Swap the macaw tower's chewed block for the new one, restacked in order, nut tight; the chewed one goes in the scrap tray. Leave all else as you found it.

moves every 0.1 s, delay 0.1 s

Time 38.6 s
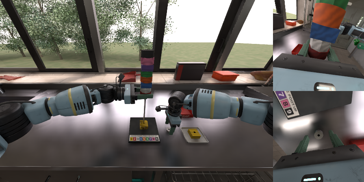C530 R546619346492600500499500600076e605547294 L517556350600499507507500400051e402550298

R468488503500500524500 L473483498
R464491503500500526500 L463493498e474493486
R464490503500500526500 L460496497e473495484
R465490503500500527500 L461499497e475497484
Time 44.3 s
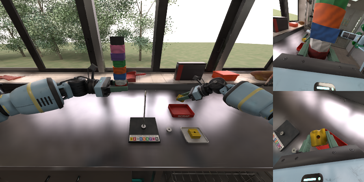C530 R576593387441565547563501577048e618557284 L489549348600500507507500400051e384546286

R513535507500506500500
R505525503
R500513500
hold
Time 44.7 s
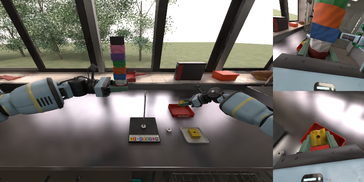C530 R583608391445565553570501571048e615564285 L489549348600500507507500400051e383546286

hold
hold
hold
R499511501
R498522502
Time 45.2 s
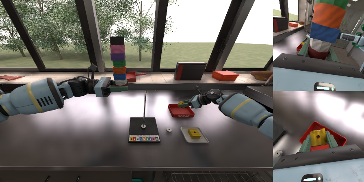C530 R583609391446565553570501571048e615565286 L489549348600500507507500400051e384546286

R498528502
R500525501
R500520500
R500514500500500500518
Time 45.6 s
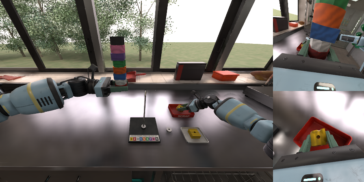C530 R583620392446565553570501571048e612570287 L489549348600500507507500400051e384546286

R500507500
R500503500
hold
R500498500
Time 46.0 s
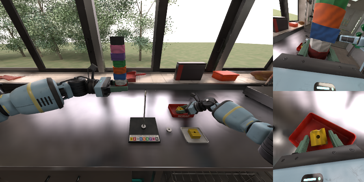C530 R583624392446565553570501571066e610572287 L489549348600500507507500400051e384546286

R500489500
R500478499
R501468496500499500500
R501463491500496500513e515478493
